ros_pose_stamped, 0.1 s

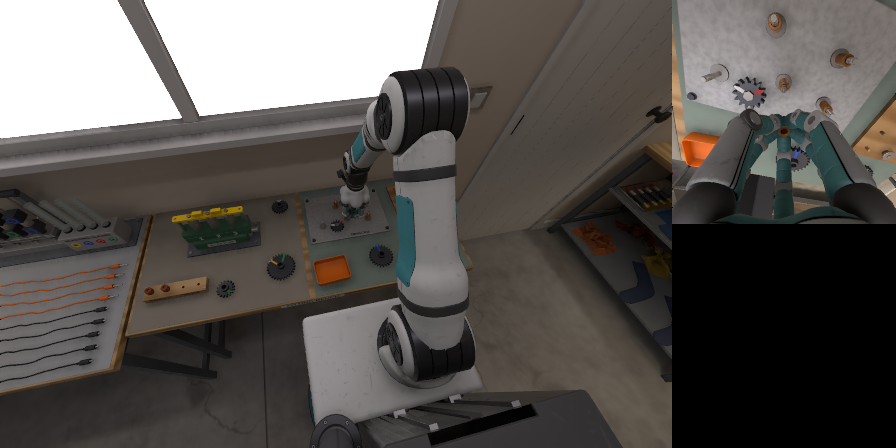R 554 -9 86, 0 -1 -100, -59 -81 1, 11, tips 0 -12 146, 12 -4 146, 8 11 147, -8 11 146, -12 -4 146. Base. Head -12 56. Camera 12 172 854, 55 -12 -83, -21 -98 0
pose: {position: {x: 0.5538, y: -0.0090, z: 0.0862}, orientation: {x: 0.951, y: -0.310, z: 0.001, w: 0.004}}
gripper: {position: 0.0106}
thumb: {thumb_x: 0.0000, thumb_y: -0.0124, thumb_z: 0.1457}
index: {index_x: 0.0120, index_y: -0.0038, index_z: 0.1462}
middle: {middle_x: 0.0081, middle_y: 0.0108, middle_z: 0.1465}
ring: {ring_x: -0.0083, ring_y: 0.0114, ring_z: 0.1459}
little: {little_x: -0.0124, little_y: -0.0042, little_z: 0.1462}
base: {forward: 0.0000, left: 0.0000, turn_left: 0.000}
head: {pan: -0.208, tilt: 0.978}

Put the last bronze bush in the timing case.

pose: {position: {x: 0.5621, y: 0.0436, z: 0.0859}, orientation: {x: 0.951, y: -0.310, z: 0.000, w: 0.001}}
gripper: {position: 0.0000}
thumb: {thumb_x: 0.0000, thumb_y: -0.0013, thumb_z: 0.1394}
index: {index_x: -0.0054, index_y: 0.0020, index_z: 0.1347}
middle: {middle_x: -0.0036, middle_y: -0.0045, middle_z: 0.1349}
ring: {ring_x: 0.0020, ring_y: -0.0025, ring_z: 0.1356}
little: {little_x: 0.0055, little_y: 0.0018, little_z: 0.1347}
head: {pan: -0.210, tilt: 0.978}
